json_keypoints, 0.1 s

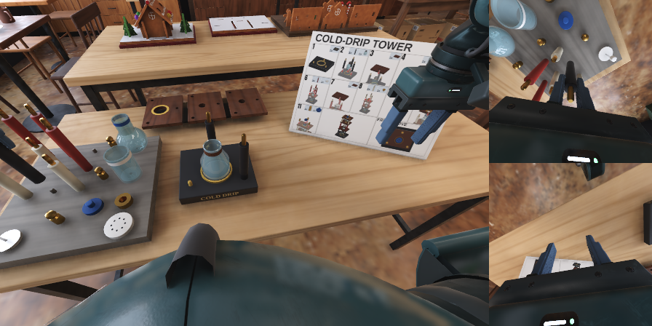R 328 -359 922, -1 0 -100, 20 98 -1, 58. L 448 384 919, 1 1 -100, -65 76 1, 21. Base. Head -11 49. Camera 106 -15 1173, 64 -12 -76, -19 -98 0
{"right": {"points": [328.8, -359.0, 1042.3, 319.9, -397.9, 922.6, 335.2, -321.1, 922.1]}, "left": {"points": [447.0, 382.3, 1038.9, 434.4, 399.7, 919.1, 461.3, 368.5, 918.8]}, "base": [0.0, 0.0, 0.000], "head": [-0.190, 0.858]}

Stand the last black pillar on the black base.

{"right": {"points": [328.8, -359.1, 1042.7, 320.0, -397.9, 922.9, 335.4, -321.1, 922.5]}, "left": {"points": [419.6, 338.7, 1036.1, 408.1, 353.6, 916.1, 432.4, 325.4, 916.1]}, "base": [-0.1, 0.0, 0.000]}
